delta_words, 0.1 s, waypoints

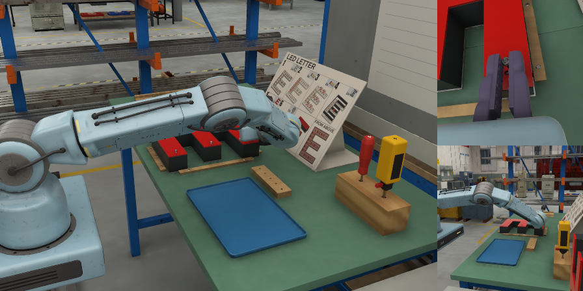R 114 532 1249, -36 37 86, 92 0 39, 8. Base. Camera 622, 0 42 91, 100 -1 0

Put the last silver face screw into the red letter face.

R left 4 down 6 near 2 tipaway 0 close 2 B500500500
